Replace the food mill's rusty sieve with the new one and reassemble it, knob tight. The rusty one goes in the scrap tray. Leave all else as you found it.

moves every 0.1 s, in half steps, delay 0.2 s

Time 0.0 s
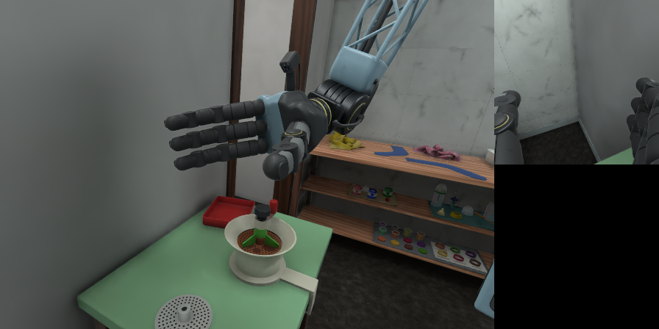C519 R493521324429515432433511573152t500408676i530590678m500590678r470590678e589405356

hold
Ri500503499r500503499
Ri500513494r500513494
Ri500520490r500520490
Ri500527483r500527483
Ri500521485r500521485
Ri500514489r500514489
Ri500507494r500507494
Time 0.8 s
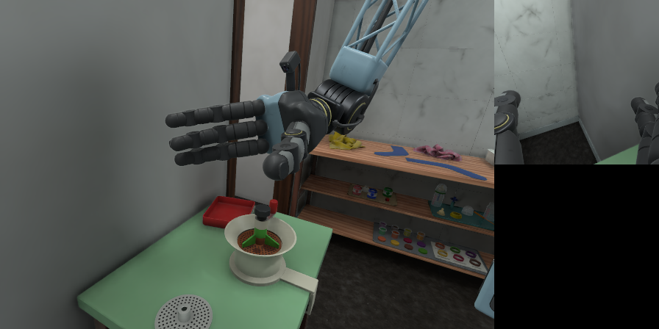C519 R493521324429515432433512573152t500407676i530618663m500590678r470618663e589405356

hold
hold
B495500500
B483500500
B470500500
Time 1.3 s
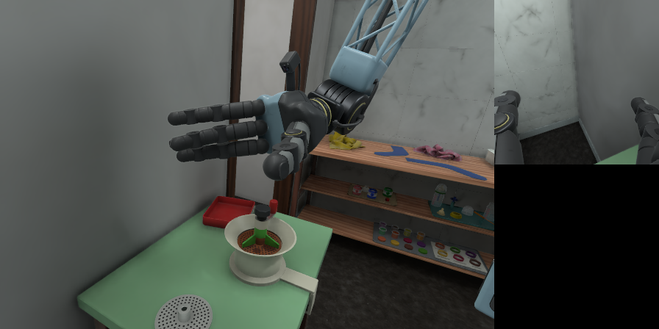C519 R493521324429515432433512573152t500407676i530625657m500590678r470625657e589405355

B466500500
B474500500
hold
hold
hold
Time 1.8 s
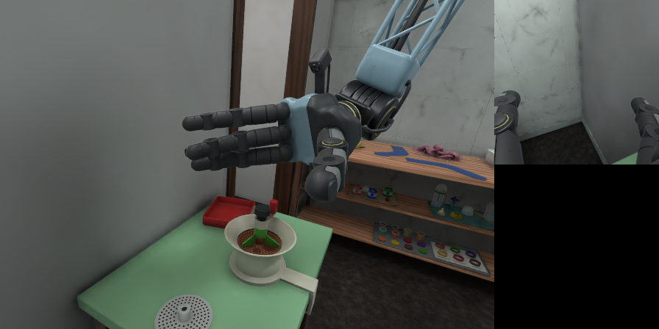C519 R501520314428515432433511573152t500407676i530625657m500590678r470625657e597405346

hold
hold
hold
R503502512500502489500t500501500m500499500
R505504524500504478500t500504500m500496500
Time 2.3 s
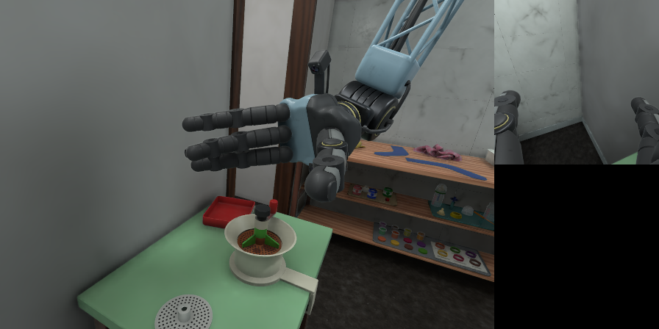C519 R501521315429515432433512573152t500407676i530625657m500590678r470625657e597405346

R508504536499504470500t500508500m500493500
R507506540499506464500t500510500m500491500
R508508542500508461500t500510499m500490499
R509508539500510463500t500509499m500490499
R507508540500510463500t500507500m500490500
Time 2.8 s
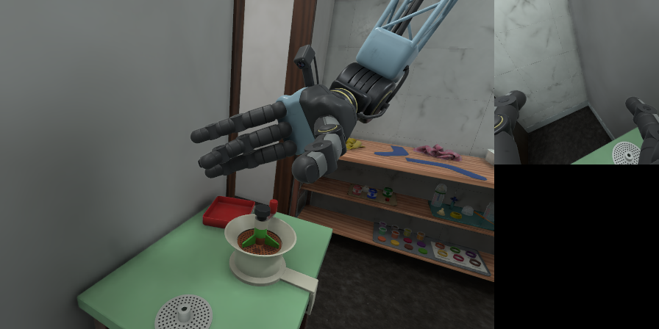C519 R503523323432532434441529575137t500419676i530625657m500579678r470625657e604401342

R508508542502512462500t500506500m500490500
R508508542502512462500t500506500m500489500
R509508539503514464500t500507500m500489500
R507512540503516464500t500508500m500489500
R507510540503516464500t500508499m500489500
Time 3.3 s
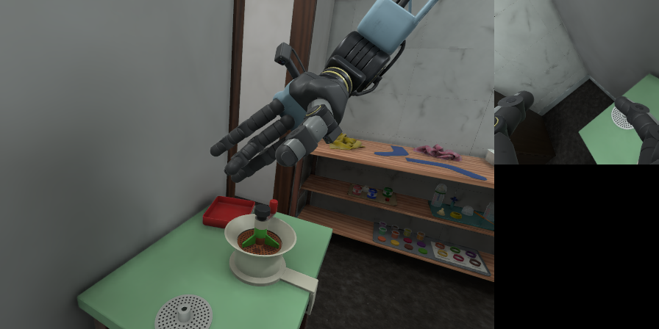C519 R505525333439553441461545581110t500429676i530625657m500562678r470625657e610398338

R507510538503516464500t500508500m500488500
R505510539504518466500t500509500m500488500
R507514538506520467500t500509500m500488500
R507512538506520467500t500510500m500495500
R507514538506520467500t500509500m500495500
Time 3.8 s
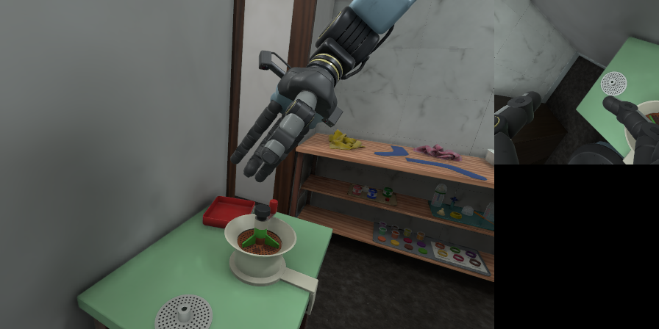C519 R507529343449571451489551585081t500440676i530625657m500545678r470625657e612397335

R505514539506522467500t500509500m500496500
R506516536507522469500t500510500
R507516538508524471500t500511500
R507516538510524470500t500503499i500499501m500493499r500499501
R506516536510524470500t500512498i500494505m500478495r500494505
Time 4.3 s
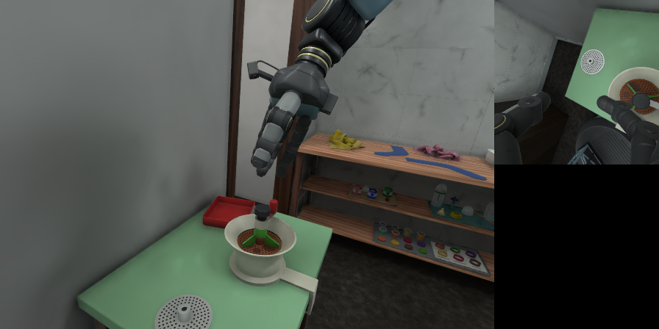C519 R509533353462585463519546587062t500454676i530625657m500539678r470625657e610397333

R505518535512524471500t500502500i500501500m500501500r500501500
R505522535513526473500t500502500
R505524535514526475500t500499501
R504524533514528475500i500501499r500501499
R503526529514528475500
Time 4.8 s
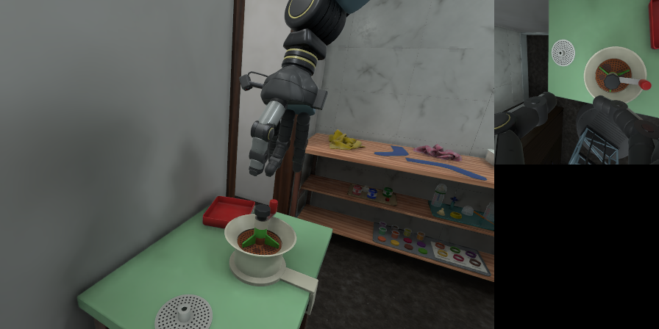C519 R511538363477595478547530583055t500459676i530624657m500537678r470624657e604399331

R502528527515528477500
R503534525515526477500
R502536521517526478500
R501536513516524481500
R500530504514520486500
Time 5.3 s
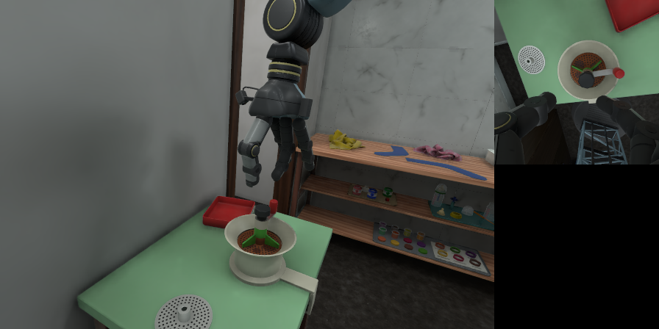C519 R512546370494600493570509571056t500459676i530625657m500538678r470624657e593403328

R501516502508512493500
hold
R502500499502500499500
hold
hold
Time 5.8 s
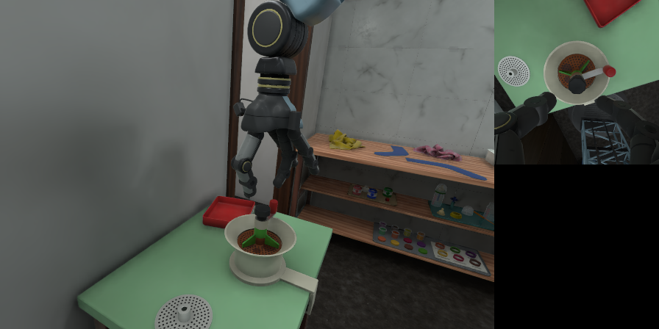C519 R512550371500600500576500564056t500459676i530625657m500538678r470624657e587405325

R499516503t500504500m500497500
R498534505t500505500m500495500
R498550505t500505500
R498554505t500505500m500495500
R501550502t500506500m500496500
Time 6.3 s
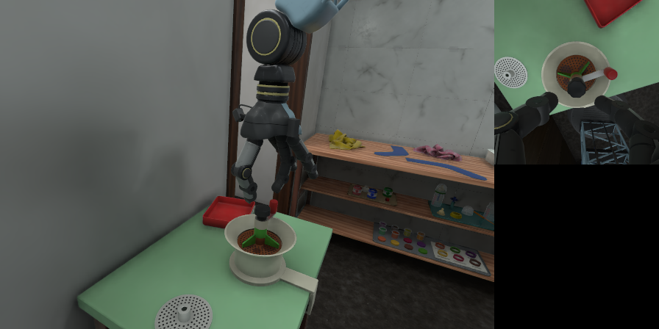C519 R511556371501600500576500565049t500463676i530625657m500534678r470624657e583408326

R501542502t500506500m500496500
R500524500t500506500m500496500
Rt500506500m500496500
Rt500506500m500496500
Rt500505500m500496500
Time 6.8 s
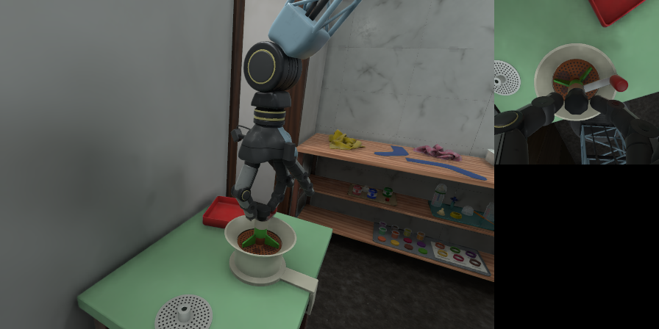C519 R511564372500600500576500565034t500471676i530625657m500528678r470624657e578411327

Rt500501500m500496501
Rt500502499m500499500
Rt500513496i500497503m500483494r500497503
Rt500524490i500493506m500467485r500493506
Rt500532485i500493506m500457477r500493506
Ri500492506r500492506
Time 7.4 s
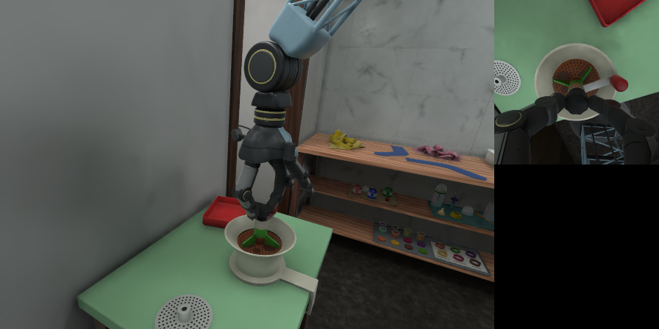C519 R511564372500600500576500565026t500475676i530622659m500524677r470622659e578411327

Rt500531486i500492506m500457477r500492506
Ri500492506r500492506
Ri500492505r500492505
Ri500492505r500492505
Ri500492505r500492505
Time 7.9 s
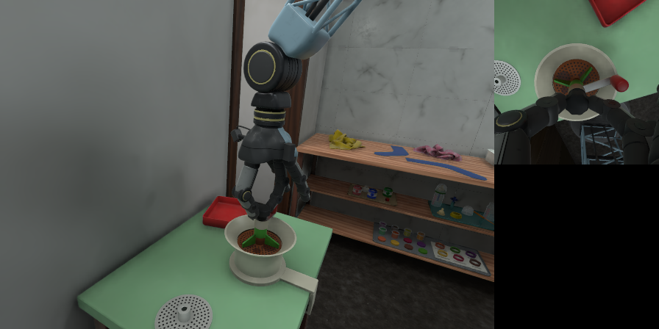C519 R511564372500600500576500565025t500475675i530610669m500524677r470610669e578411327

R502500499498496501500i500492505r500492505
R502500499498488501500
R503500501500470500500
R502500499500448500500
R503500501500426500500
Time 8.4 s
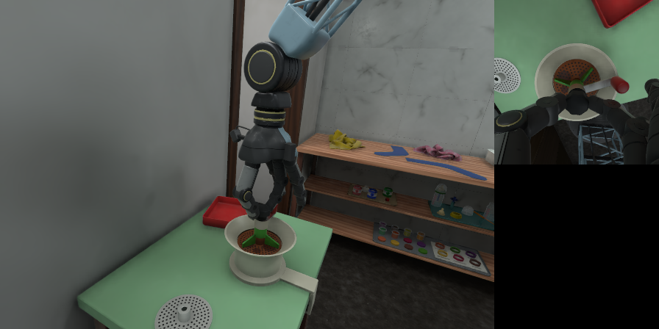C519 R511564372500600500570500571025t500475675i530600675m500524677r470600675e578411328

R503500501498408501500
R503500501498396501500
R503500501497392499500
R503500503499392498500
R501500504500394500500
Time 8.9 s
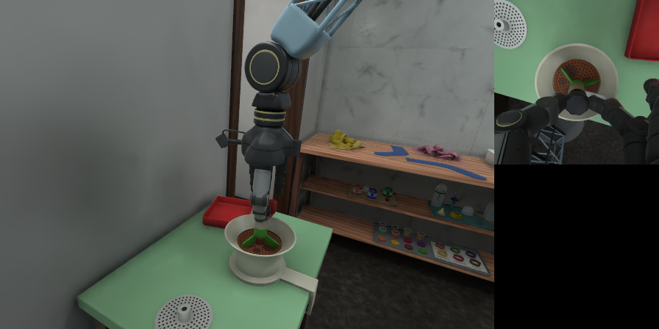C519 R511564371500600500510500600025t500475675i530599675m500524677r470599675e581410334

R501500504498394501500
R502500506498394501500
R502500506497394499500
R500500506499394498500
R500500506499394498500
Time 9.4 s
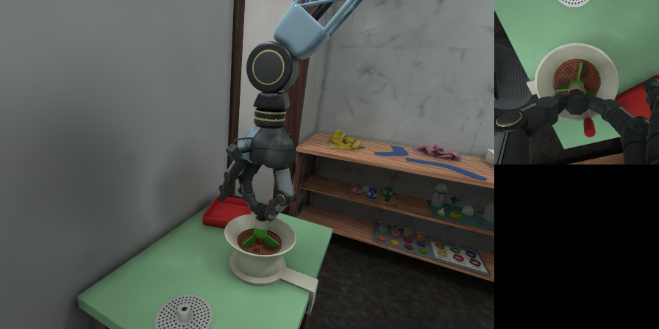C519 R511564371500600500421500561025t500475675i530599675m500524677r470599675e586410345

R500500506498394501500
R498500507498394501500
R498500507500394500500
R498500505499394498500
R496500506499394498500
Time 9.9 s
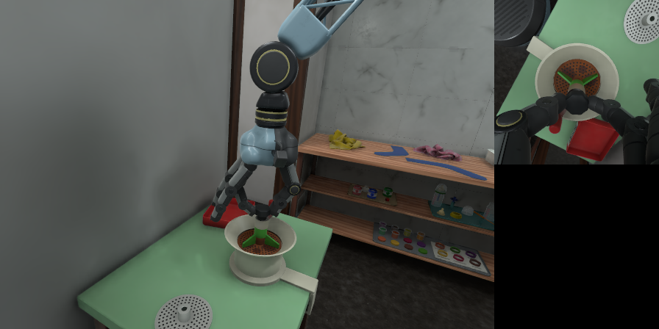C519 R512564371500600500403500474025t500475675i530599675m500524677r470599675e590411354

R496500506499392498500
R496500506500392500500
R496500506498394501500
R495500504498394501500
R495500504500394500500
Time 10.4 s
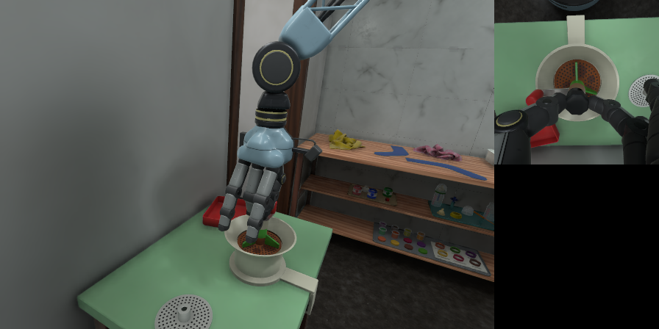C519 R512564371500600500463500407025t500475675i530599675m500524677r470599675e594414365

R494500502500394500500
R494502502500394500500
R494502502500400500500
R494500502500412500500
R496502500500434500500
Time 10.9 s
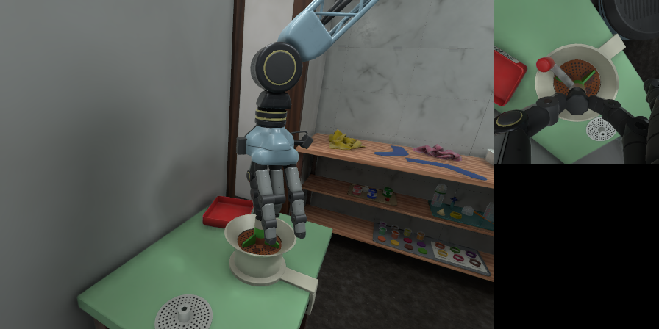C519 R512564372500600500550500413025t500476675i530599675m500524677r470599675e599418377

R496502500500466500500
hold
R497502499500498500500
hold
hold
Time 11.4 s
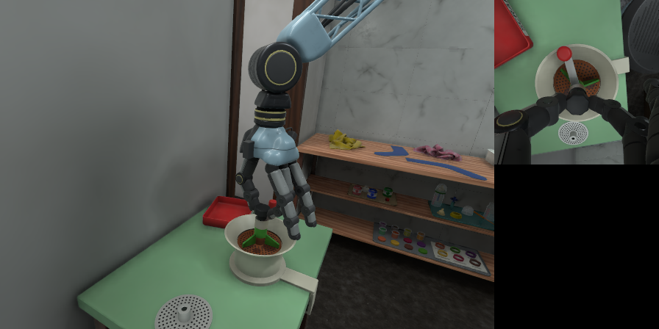C519 R512564372501600500573499432025t500476675i530599675m500524677r470599675e600420381

R497502499501498502500t500524490m500464483
R497502499501496502500t500510497m500485496
R497502499500496500500t500499500m500499500
R497502499500496500500m500499500
R497502499t500499500m500499500
Rt500499500m500499500
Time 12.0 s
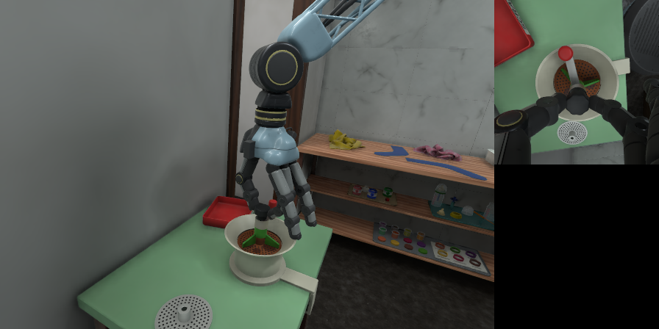C519 R512564372500600500575500433029t500475676i530599675m500526678r470599675e600421381

Rt500498500m500501500
R497502499500504500500t500492500i500507496m500506500r500507496
R500502500500528500500t500492500i500515491m500507500r500515491
R500500500500556500500t500494500i500519487m500506500r500519487
R500498500501582502500i500516488m500501500r500516488
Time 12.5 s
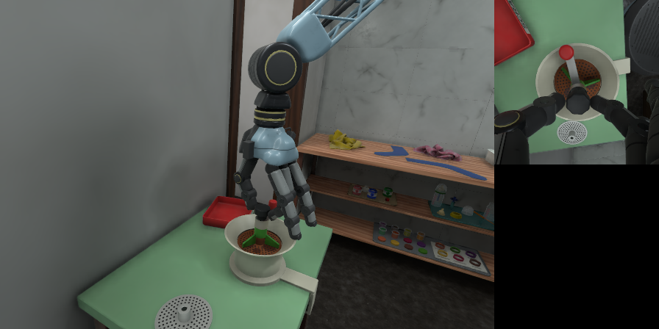C519 R511564372500600500571500429040t500468676i530606671m500532678r470606671e599420380

R499498498501596502500
R502500499502602499500i500507494m500498500r500506494
R500500500502604499500r500504497
R500498500500604500500
R500498500501604502500r500502499
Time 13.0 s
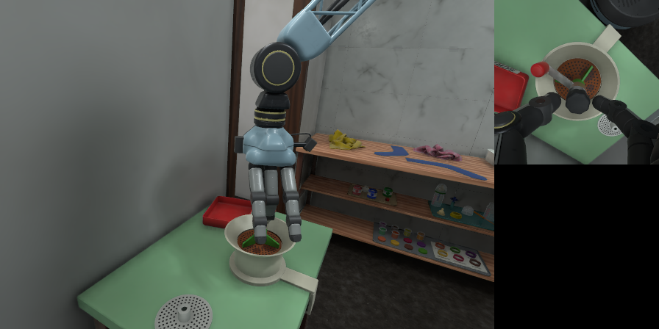C519 R511564372500600500497500400044t500466676i530623658m500532678r470623658e595415369

R501498502501604502500
R502500499502604499500
R500500500502604499500
R500500500500604500500
R500498500501604502500
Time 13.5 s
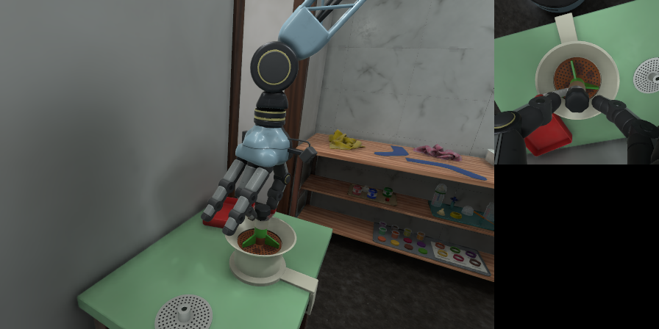C519 R511564372500600500419500442043t500466676i530624657m500532678r470624658e591412358

R502498499503604501500
R502498499502604499500
R500500500500604500500
R501500502500604500500
R502500499500602500500
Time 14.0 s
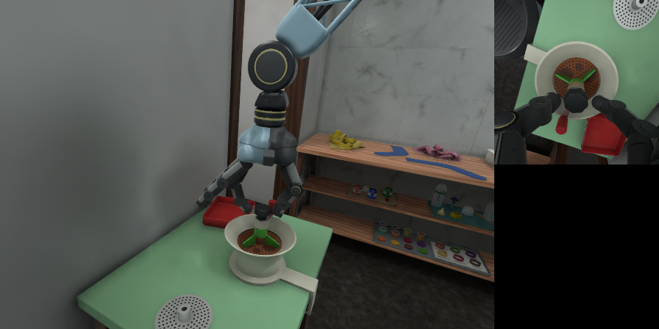C519 R511564372500600500404500530043t500466676i530624657m500532678r470623658e587410348

R499500498502602499500
R500500500503604501500
R499500498503604501500
R500498500501604502500
R500500500500604500500
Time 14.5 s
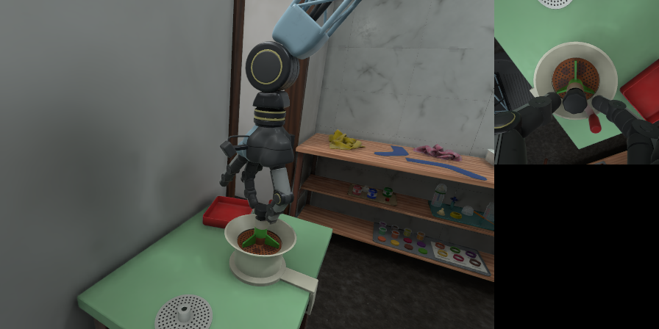C519 R511564372500600500465500594043t500466676i530624657m500532678r470623658e584410339

R500500500500604500500
R501500497502602499500
R500500500502592499500
R500500500502576499500
R501500502500546500500
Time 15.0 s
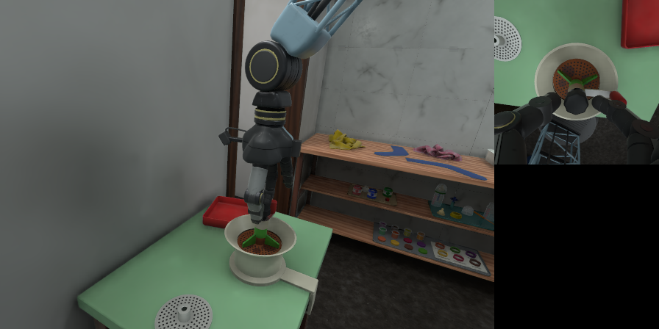C519 R511564371500600500551500586043t500466676i530624657m500532678r470623658e580410330

R500500500500520500500
hold
R500500500
hold
Rt500503500m500497500
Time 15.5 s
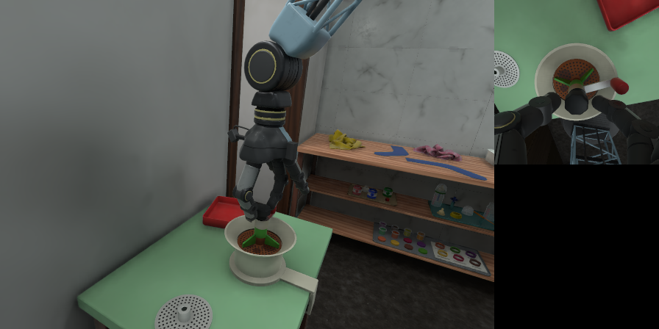C519 R511564372500600500568500573043t500466676i530624657m500532678r470623658e579411328

Rt500505500m500496500
Rt500505500m500496500
Rt500505500m500496500
Rt500505500m500496500
Rt500505500m500496500
Rt500501500m500496500
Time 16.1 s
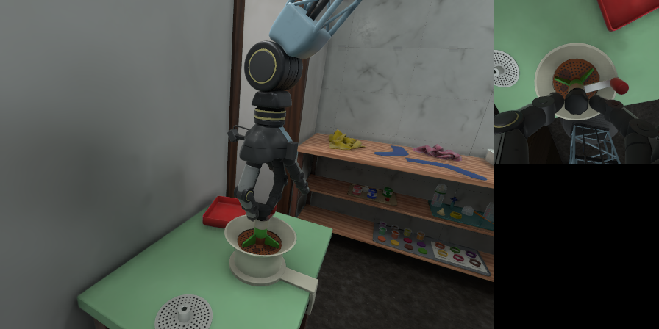C519 R511564372500600500568500573033t500471676i530624657m500527678r470623658e579411328

Rt500505498m500493498r500501499
Rt500516494i500495504m500476491r500498502
Rt500527489i500493506m500461481r500494505
R500498500500486500500t500530486i500492506m500457477r500491507
R500498500500458500500t500531486i500492506m500456476r500491507
R502498499500428500500i500492506r500494504
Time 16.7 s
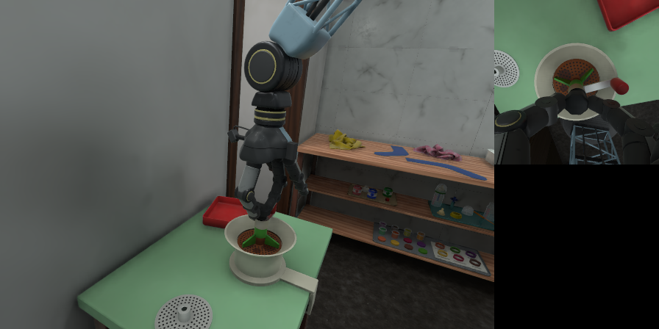C519 R511564372500600500566500575026t500475675i530618662m500523677r470616665e579411328

R502498499500410500500i500492505r500498502
R503498501498400501500i500492505
R503498501497396499500i500492505r500501499
R503498501497396499500i500492505r500499501
R503498501500396500500i500492505r500496502
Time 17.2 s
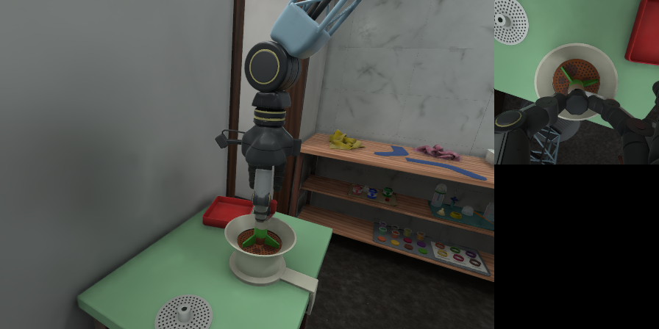C519 R511564371500600500496500600025t500475675i530606671m500523677r470608670e582410336

R503498503498396501500
R503498503498396501500
R501498504497398499500r500496502
R501498504499398498500m500457477r500495502
R501498504499398498500
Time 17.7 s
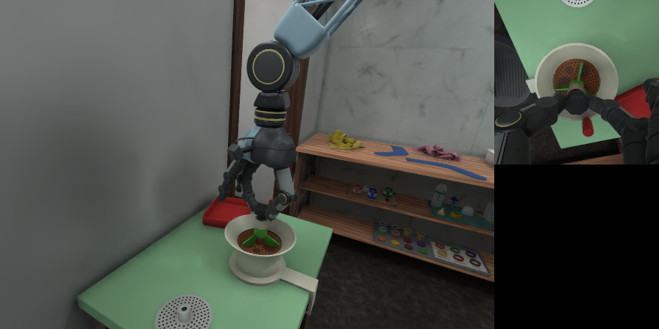C519 R511564371500600500419500558025t500475675i530598675m500523677r470603672e586410345

R501498504498396501500r500495502
R501498504497396499500r500495502
R500498504499396498500
R500498504499396498500
R500498504500396500500
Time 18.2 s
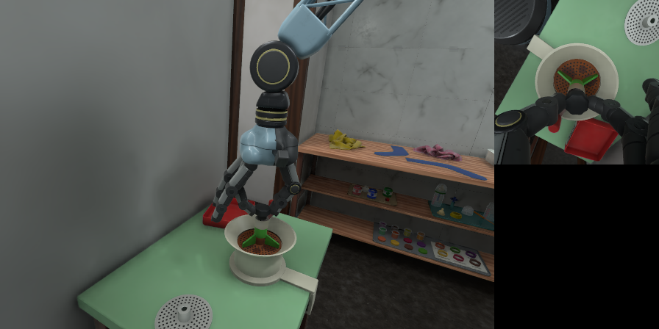C519 R512564371500600500404500472025t500475675i530598676m500523677r470595676e590411354

R500498504499396498500
R499498503499394498500
R497498503499394498500
R499498503500392500500
R499498503500392500500
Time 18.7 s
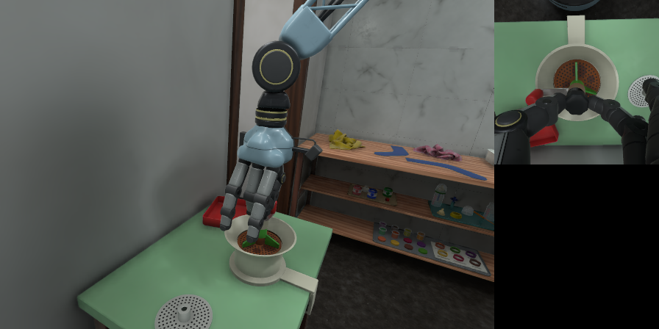C519 R512564371500600500464500407025t500475675i530598676m500524677r470595676e594413364

R498498501500392500500
R498498501499392498500
R497498499499400498500
R497498499500412500500
R499498498500442500500
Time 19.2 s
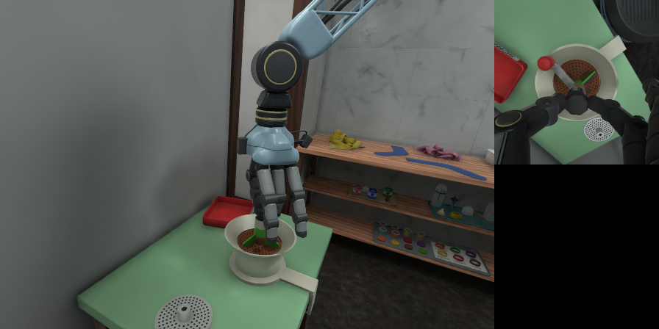C519 R512564371501600500553499415025t500475675i530598676m500524677r470595676e598418376

R499498498500474500500
hold
hold
R499498498501498502500t500520492m500470487
Rt500505499m500492498
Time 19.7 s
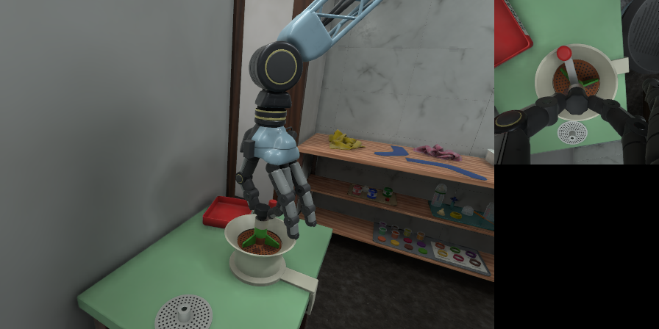C519 R512564372501600500573499432025t500475675i530598676m500524677r470595676e600420380

R499498498500496500500t500499500m500500501
R499500498m500501500
Rt500500499
Rt500500499m500500499
Rt500497500m500503500
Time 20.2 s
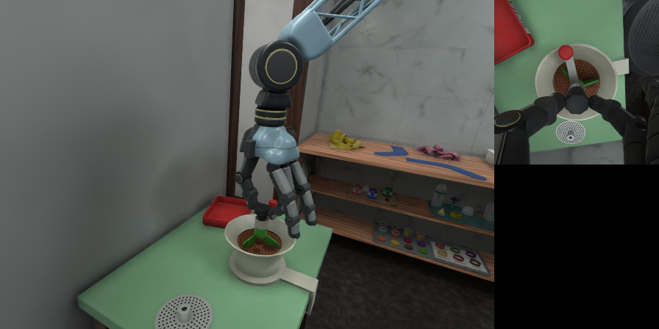C519 R512564371500600500575500434031t500472675i530598676m500526678r470595676e600420380

R500500500500506500500t500493500i500511494m500506500r500512494
R500500500500530500500t500492500i500519488m500506500r500517491
R500500500501560502500t500495500i500519487r500517490
R500498500501584502500t500498500i500515489m500501500r500516489
R500498500500598500500i500509492r500513490
R500500500500602500500i500506495r500510492
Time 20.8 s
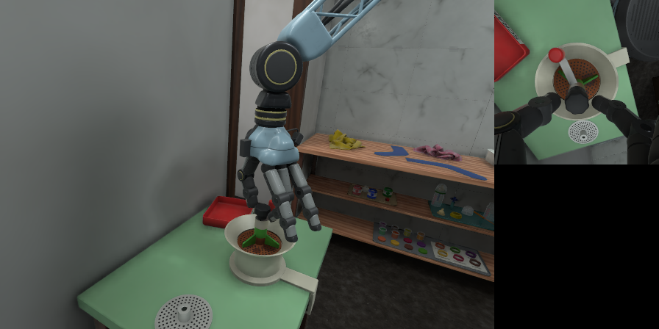C519 R512564371500600500547500412044t500465675i530618662m500532678r470614665e598417375

R500500500502604499500
R502498499502604499500
R500498500503604501500
R501500502501602502500r500501499
R500500500500602500500
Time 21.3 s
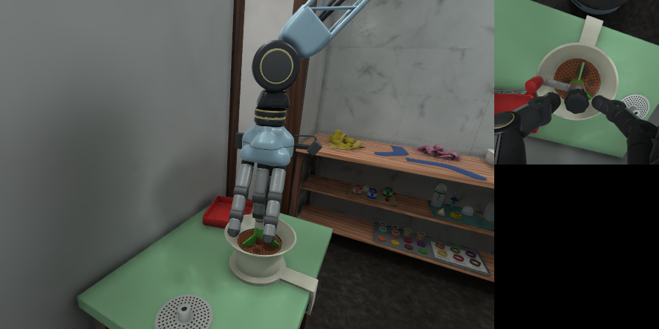C519 R512564371500600500459500409044t500465675i530625657m500532678r470624658e594413363

R500500500500602500500
R500500500502602499500
R500498500502602499500
R500498500501604502500
R500500500501604502500
